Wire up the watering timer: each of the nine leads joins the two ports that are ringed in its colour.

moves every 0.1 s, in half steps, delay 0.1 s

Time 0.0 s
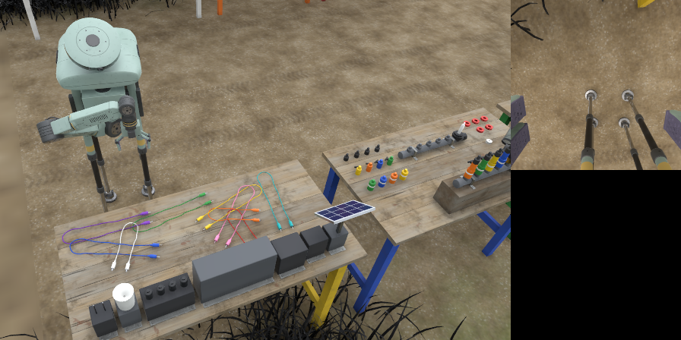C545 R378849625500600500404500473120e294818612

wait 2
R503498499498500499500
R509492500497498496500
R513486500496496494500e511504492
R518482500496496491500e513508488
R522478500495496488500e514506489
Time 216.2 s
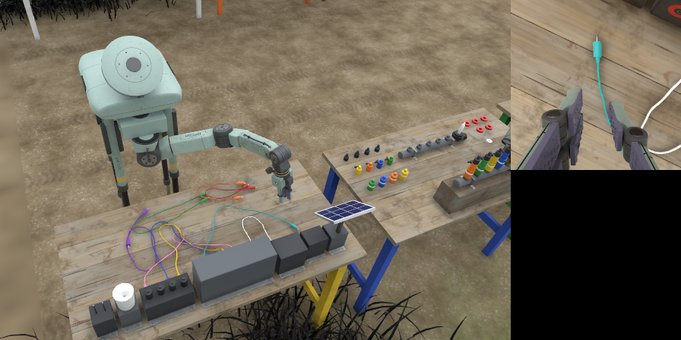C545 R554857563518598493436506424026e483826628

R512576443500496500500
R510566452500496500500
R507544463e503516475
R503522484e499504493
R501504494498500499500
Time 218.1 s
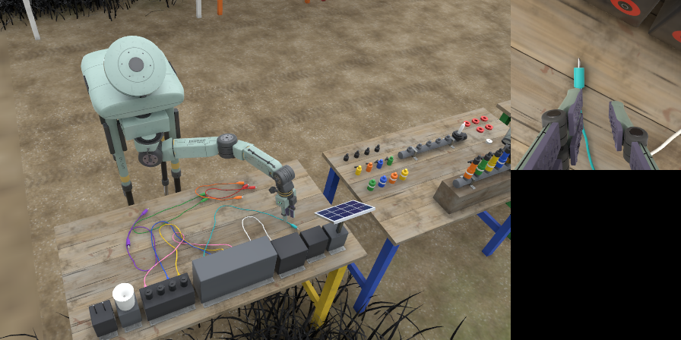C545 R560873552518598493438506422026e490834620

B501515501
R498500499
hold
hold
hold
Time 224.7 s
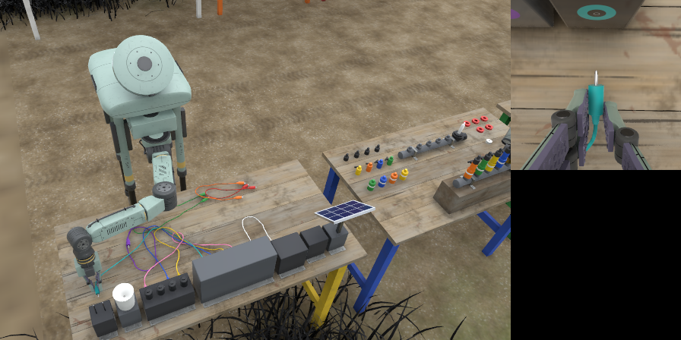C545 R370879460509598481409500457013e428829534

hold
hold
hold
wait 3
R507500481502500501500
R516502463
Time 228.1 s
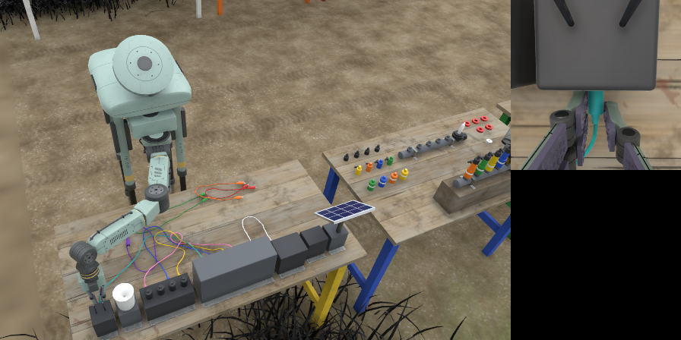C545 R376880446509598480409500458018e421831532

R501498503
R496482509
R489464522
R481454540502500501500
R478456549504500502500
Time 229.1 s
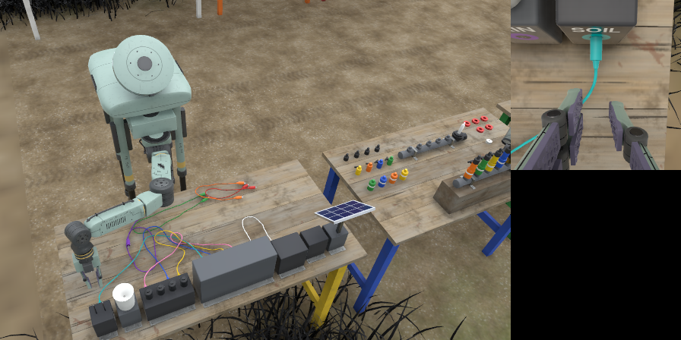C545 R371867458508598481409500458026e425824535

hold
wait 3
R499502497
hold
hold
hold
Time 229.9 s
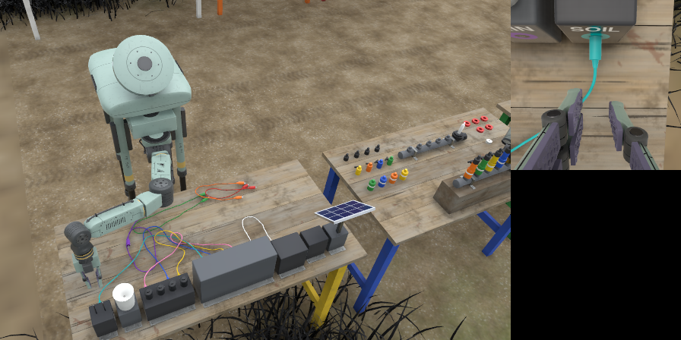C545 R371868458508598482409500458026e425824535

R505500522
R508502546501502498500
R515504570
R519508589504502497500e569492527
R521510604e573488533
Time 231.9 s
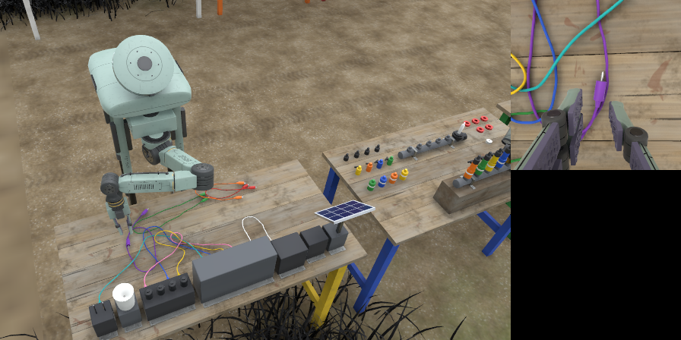C545 R385873524513598485408506462026e464821556

R497500512500548500500
R495500515500560500500
R494500517500568500500e519524511
R494502517502572501500
R494500517502574501500
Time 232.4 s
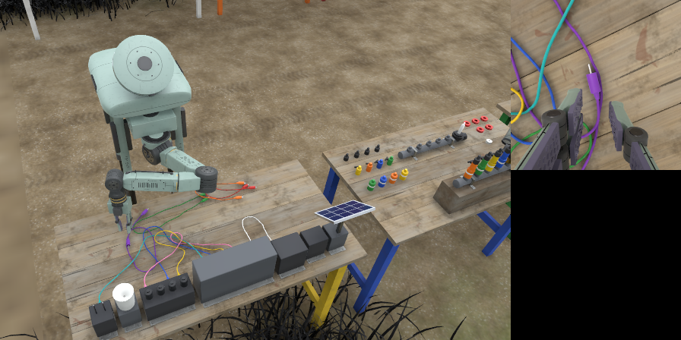C545 R384873527505598481400506508026e468826558

R493500519500574500500
R493500519500574500500
R493500519500574500500e513534509
R495500520500576500500
R495500520500576500500
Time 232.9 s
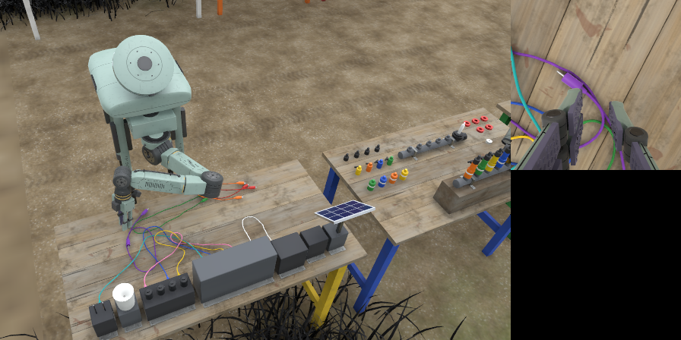C545 R382873532491598483428506570026e473837560

R494500517500574500500
R493502519500576500500e503514504
R495500520500574500500e506492510
R497500521500572500500e503502499
R495502520500574500500e493522492
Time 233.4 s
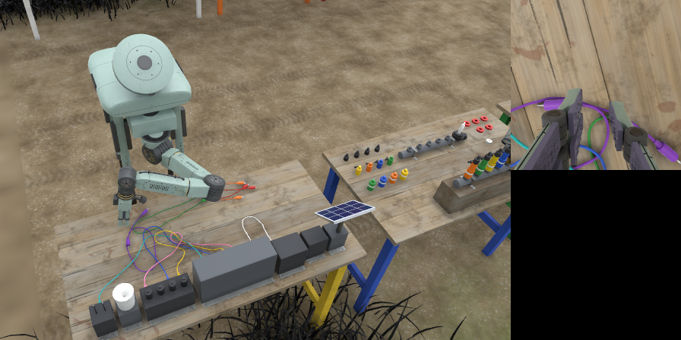C545 R381873538482598492491506599026e475842561

R496500518500576500500e494500495
R495500520500574500500e494490495
R495498520500574500500e495488493
R495500520500576500500e491484491
R497502519500576500500e485492486
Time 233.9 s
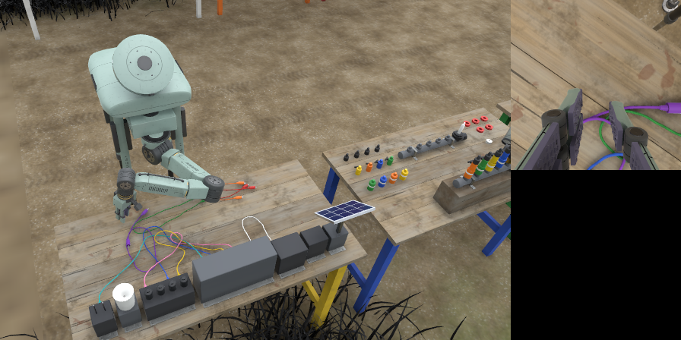C545 R379873543481598506557506582026e473843560

R497500521500574500500e486486487
R495498520500574500500e487466489
R496500518500574500500e486468488
R496500518500576500500e482468487
R496500518500574500500e482468487
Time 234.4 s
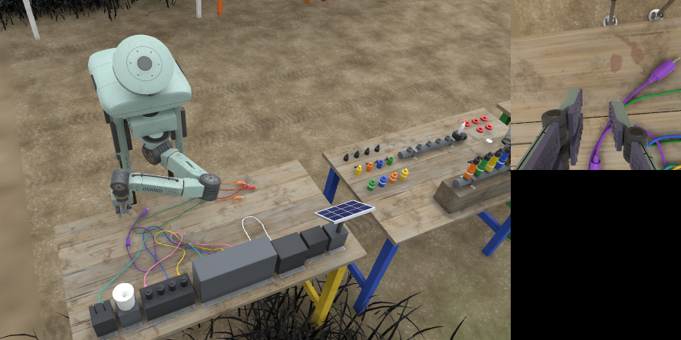C545 R378873548490598516597506525026e470837557

R496500518500572500500e483462489
R497500519500566500500e482466491
R497500514500558500500e485464495
R497500510500546500500e485472495
R498500508500532500500e490492493
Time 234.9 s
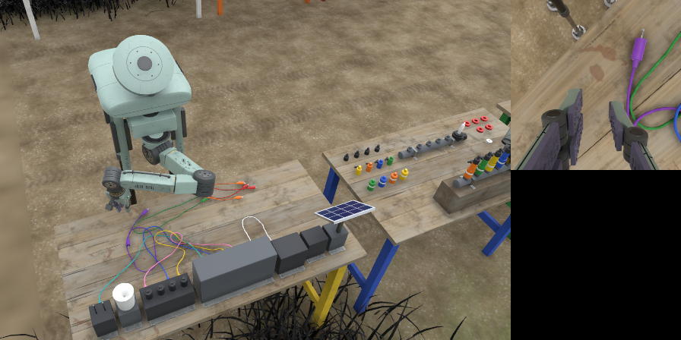C545 R377873553502598519592506462026e465827554

R500500504502518501500e494502495
hold
hold
hold
B500505500
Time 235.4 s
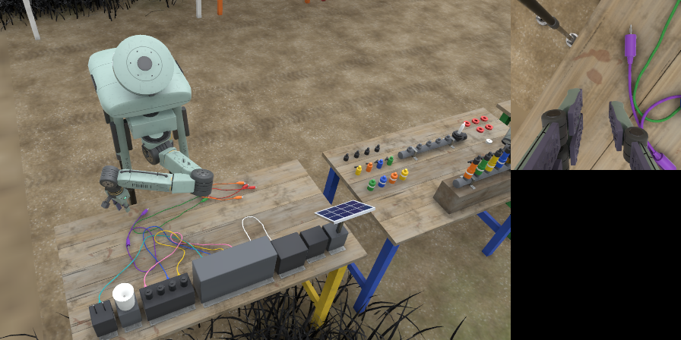C545 R377873554504598519585506448026e463826553

B500515500
B500525501
B500530501
B500531501
B500528501
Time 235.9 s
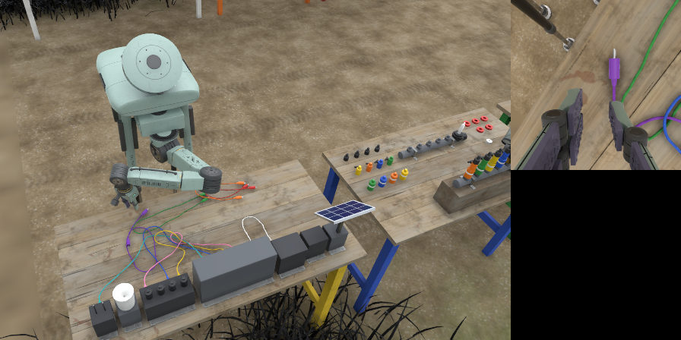C545 R387873559504598519586506449026e472826557

B500520501
B500510500
hold
hold
hold
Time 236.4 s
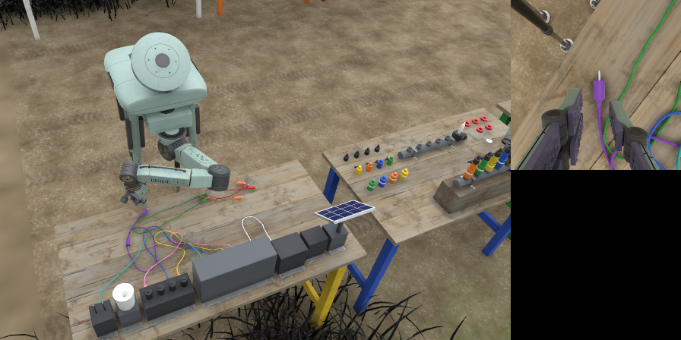C545 R394873562504598519586506449026e480826561

hold
hold
R500524500
R503550499500498500500
R503566499e507530499
R502564501498498499500e509526500
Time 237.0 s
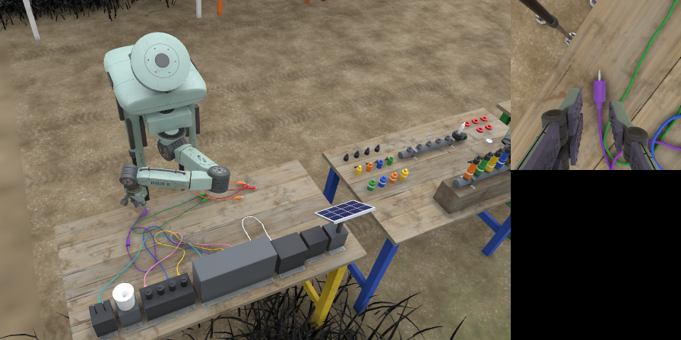C545 R394878562504598519586506449026e480830560

R500554500e505524498
R500536500e501516498
R500516500
hold
R500502500
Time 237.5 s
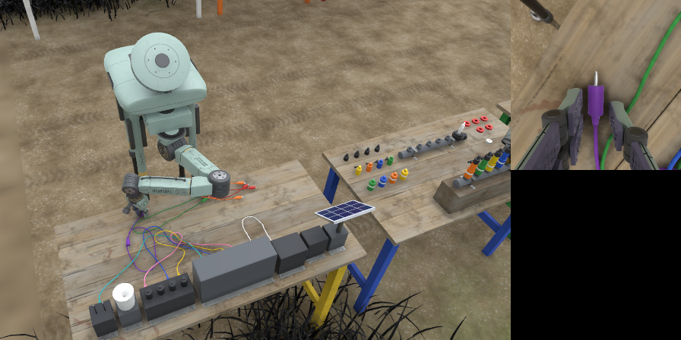C545 R394890562504598519586506450026e481835560

hold
R500502500500500500474
hold
hold
R501502498500500500500
hold
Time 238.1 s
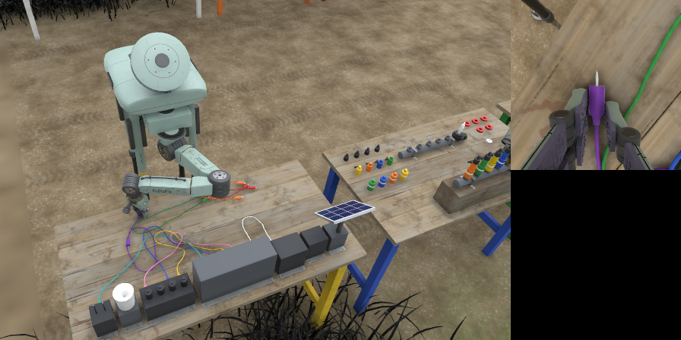C545 R394890562504598519586506450014e481835560

hold
hold
hold
R500498500
R498478499500498500500
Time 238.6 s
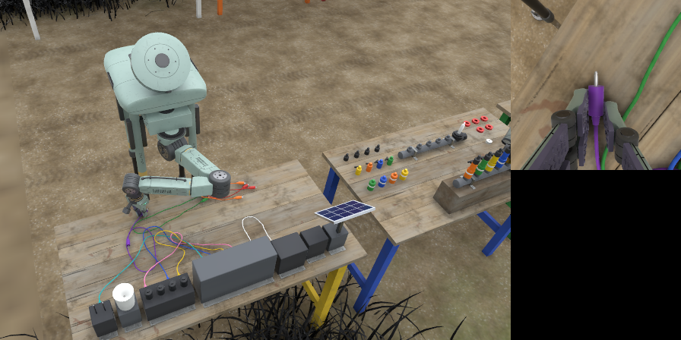C545 R394890562504598519586506450014e482835560

R494456499500490500500
R482452496501468498500e491460500
R469462491501444498500e487452500
R461478489501430498500e489462499
R456490489500426500500e487468498
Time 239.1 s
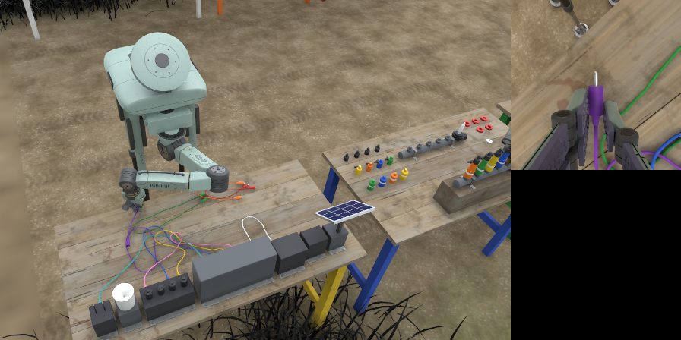C545 R389881560499598519597505478014e480827560

R456498489500426500500e487468500
R459500489500426500500e486466502
R460500482502424501500e486468502
R460500478502424501500e485484495
R461500474500424500500e484500488
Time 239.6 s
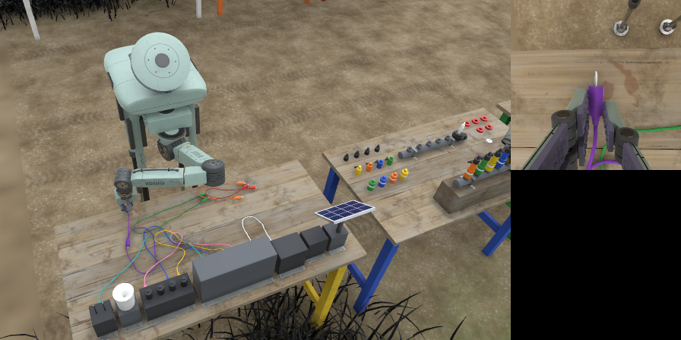C545 R378880557487598515589504546014e475818560

R462500468500424500500e481494488
R466496461502424501500e482502487
R468494453502422501500e479496488
R470494447500426500500e478504482
R471492441500426500500e475500483
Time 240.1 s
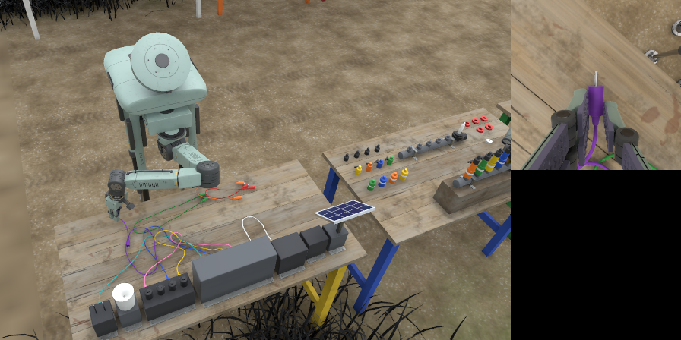C545 R369879548481598506543503590014e470817557

R473492438500426500500e472496484
R476490432500424500500e469502480
R482490433499424502500e472498484
R487492431499422502500e473508482
R497492429499424502500e476504486
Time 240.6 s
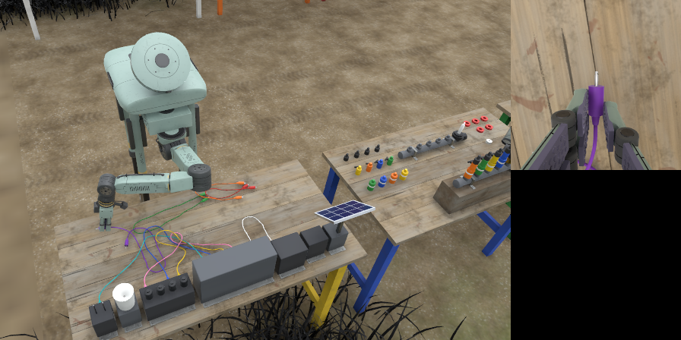C545 R361877529482598491467503594014e462817552

R507494428499426502500e479490494
R522492424499424502500e486490497
R536494422499422502500e494508495
R545494422499426502500e497506496
R552496421499426502500
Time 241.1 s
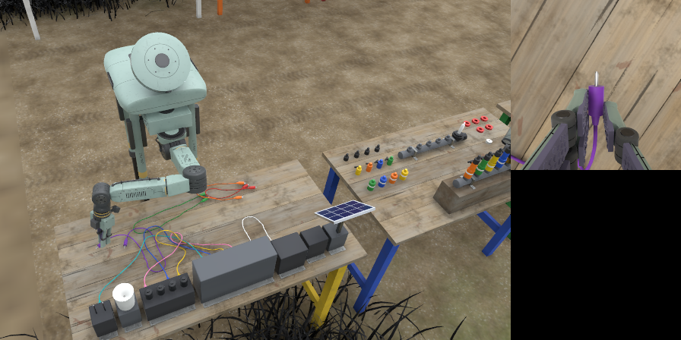C545 R366875508491598481413501549014e457818549

R558496419500426500500
R559496417500424500500e487490498
R560498414497424501500e480490495
R562502410497426501500e476498490
R556512414498444499500e473508487
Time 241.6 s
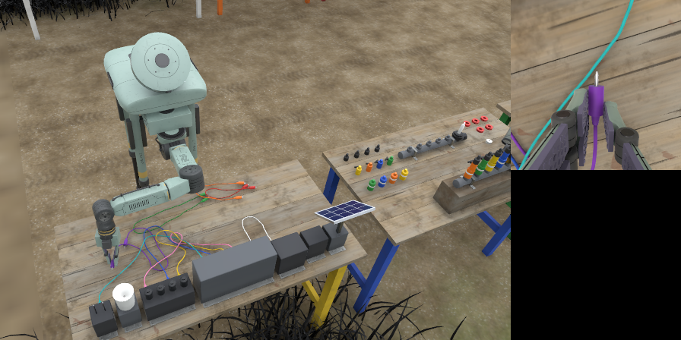C545 R381874485504598479402500481014e454817548

R550522417498460499500
R535524439498480499500
R522522460
R510514480
hold
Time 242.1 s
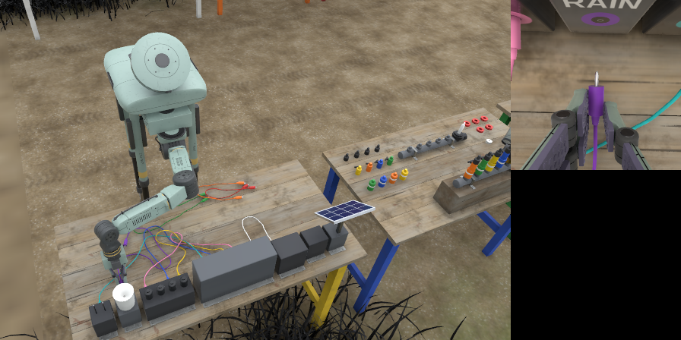C545 R391880468510598481410500457014e448822545

R500500500
hold
R500500496
R506500483
R513500469
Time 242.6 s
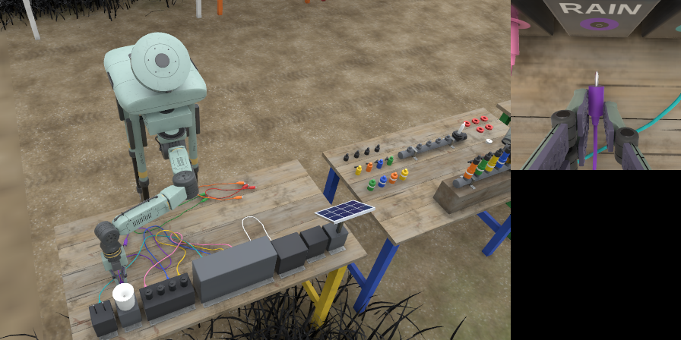C545 R392880467509598481410500457014e448822545

R514500467
R511500474500498500500
R511500478e487502496
R510500480e489498499
R506500483
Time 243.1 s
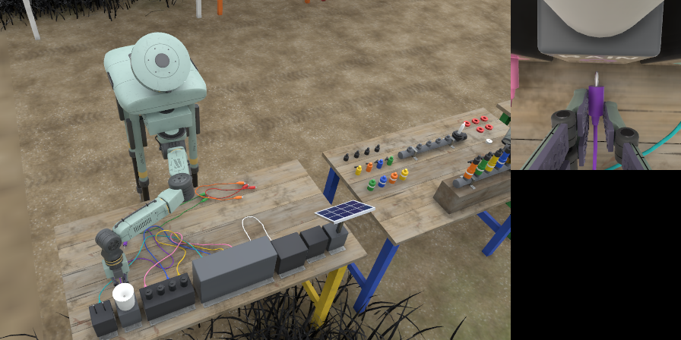C545 R395880460510598481410500456014e444824543

R504498487
R506500487497500501500
R506500487
R506500487496500498500
R508500484
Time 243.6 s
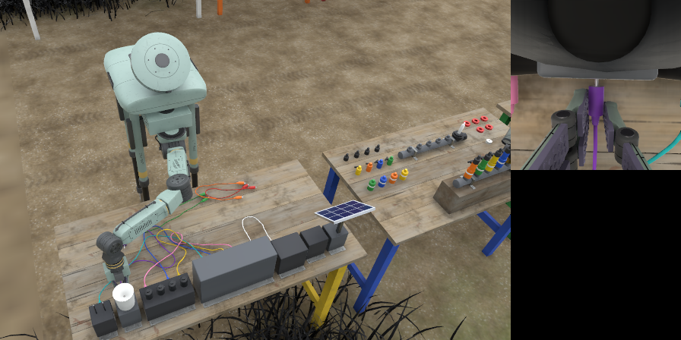C545 R396880456509598481410500456014e442825542

R509500482496500498500
R511500478495500497500
R512500477
R514500476
hold
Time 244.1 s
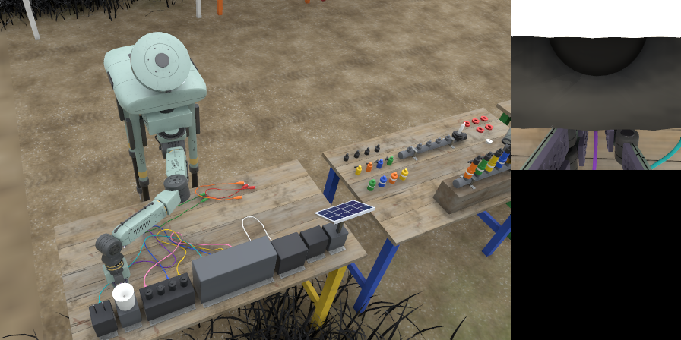C545 R397880455510598481410501456014e440826542

R511502483494500499500
R504500491496500500500
R501500503
R500500504
R501500503500500500500
